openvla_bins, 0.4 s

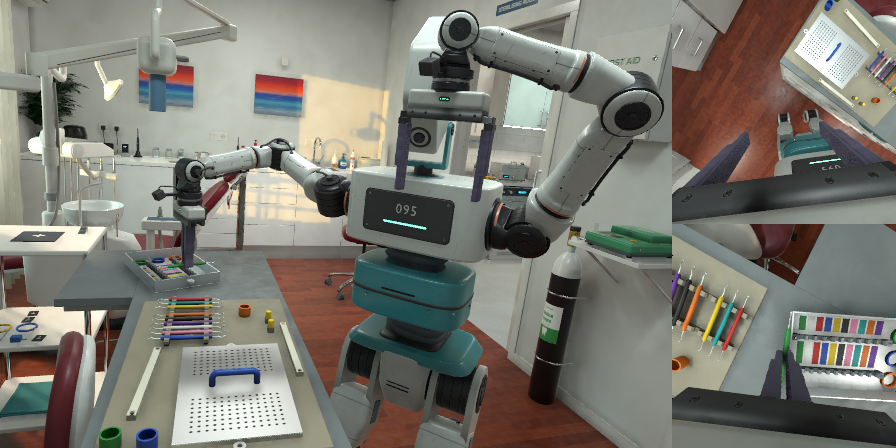R -415 107 1278, -9 97 21, -57 -23 79, 7. L 178 -63 810, -9 97 22, -86 -18 48, 128. Base. Camera 497, 9 -97 -21

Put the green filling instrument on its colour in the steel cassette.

117 139 158 129 115 125 0 128 128 128 128 128 128 255 128 128 128
